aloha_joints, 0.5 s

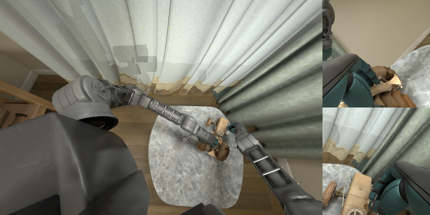R joints 96 4 -146 72 -116 13 -100, 631 -8 675, -3 6 -100, 90 43 0, 0, tips 17 39 123, 23 54 124, 6 55 124, -10 43 56. L joints 16 28 -54 101 27 -29 4, 470 -28 651, 24 -29 -93, -60 71 -38, 44, tips 15 -15 124, 21 -73 126, 4 -76 125, -12 -74 122. Torso joints 234. Base. Camera 184 52 1372, 14 33 -93, 92 -39 0
[0.284, 0.493, -0.934, 1.771, 0.465, -0.512, 0.074, 0.46, 0.015, -0.015, 0.124, 0.021, -0.073, 0.126, 0.004, -0.076, 0.125, -0.012, -0.074, 0.122, 1.678, 0.065, -2.540, 1.248, -2.027, 0.231, -1.740, 0.00, 0.017, 0.039, 0.123, 0.023, 0.054, 0.124, 0.006, 0.055, 0.124, -0.010, 0.043, 0.056, 0.234, 0.000, 0.000, 0.000]

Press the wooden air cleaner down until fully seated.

[0.267, 0.491, -0.926, 1.783, 0.446, -0.517, 0.083, 0.30, 0.018, -0.036, 0.120, 0.021, -0.062, 0.123, 0.004, -0.071, 0.124, -0.012, -0.069, 0.120, 1.641, 0.036, -2.549, 1.236, -2.025, 0.294, -1.758, 0.00, 0.018, 0.062, 0.113, 0.020, 0.042, 0.119, 0.006, 0.043, 0.119, -0.010, 0.042, 0.056, 0.232, 0.000, 0.000, 0.000]
